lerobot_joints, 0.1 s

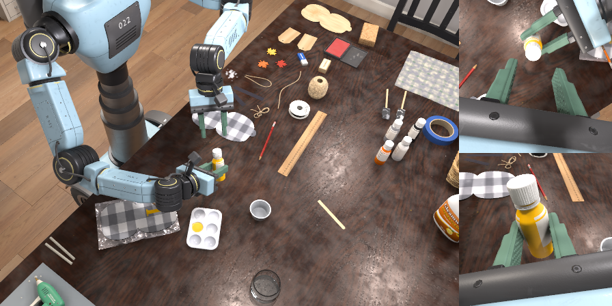R joints 40 25 -22 75 -85 80 -85, 540 -123 870, 10 91 -41, 96 2 28, 32. L joints 93 4 -82 79 -101 81 -152, 503 -97 980, 28 -24 -93, -73 -68 -5, 46. Torso joints 210. Camera 916 -687 1885, -30 50 -81, 82 57 4
{"right_j1.pos": 39.6, "right_j2.pos": 24.7, "right_j3.pos": -21.9, "right_j4.pos": 75.3, "right_j5.pos": -85.3, "right_j6.pos": 79.7, "right_j7.pos": -84.7, "right_grip.pos": 29, "left_j1.pos": 92.8, "left_j2.pos": 3.7, "left_j3.pos": -82.0, "left_j4.pos": 79.1, "left_j5.pos": -101.3, "left_j6.pos": 80.7, "left_j7.pos": -152.0, "left_grip.pos": 42, "t1.pos": 209.8}

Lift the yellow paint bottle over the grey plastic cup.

{"right_j1.pos": 39.5, "right_j2.pos": 24.5, "right_j3.pos": -21.8, "right_j4.pos": 74.9, "right_j5.pos": -85.0, "right_j6.pos": 79.6, "right_j7.pos": -85.1, "right_grip.pos": 24, "left_j1.pos": 92.9, "left_j2.pos": 1.4, "left_j3.pos": -83.6, "left_j4.pos": 75.5, "left_j5.pos": -101.1, "left_j6.pos": 80.8, "left_j7.pos": -161.0, "left_grip.pos": 42, "t1.pos": 209.8}
